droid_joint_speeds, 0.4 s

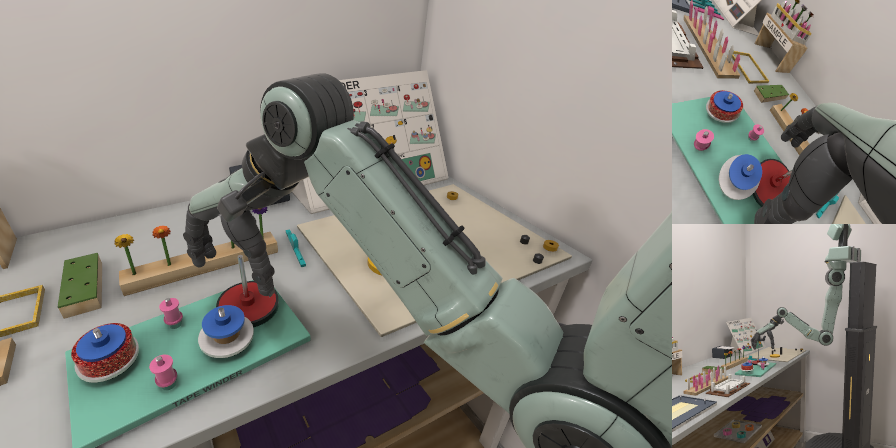R joints -39 2 124 3 -89 -4, 428 322 141, 0 0 -100, 72 70 1, 102, tips 20 -3 149, 31 116 150, 8 119 150, -13 49 80. Torso joints 737. Base. Camera -12 271 483, 82 -18 -54, -21 -98 0

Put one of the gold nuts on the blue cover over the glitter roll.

[0.52, 0.00, 0.03, 0.11, -0.05, -0.16, 0.39, -0.001, 0.036, 0.000, 0.000, -0.035, 0.000, 0.000, -0.037, 0.000, 0.000, 0.000, 0.000, 0.000, 0.000, 0.000, 0.000]
